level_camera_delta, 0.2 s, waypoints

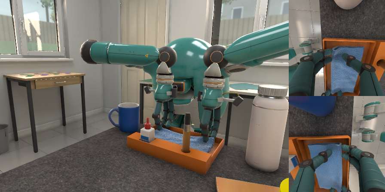R 68 235 643, -2 100 -4, 56 4 82, 23, tips 0 -20 146, 12 19 147, -12 20 146. L 199 234 548, -3 100 -4, -58 -6 -82, 23, tips 0 21 145, 12 -19 147, -12 -20 146. Base. Camera 273, 0 20 98, 100 -1 0

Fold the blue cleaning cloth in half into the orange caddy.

R510480515500500500499t500500500i500500500m500500500 L510480515500501500499t500500500i500499500m500500500 B500500500
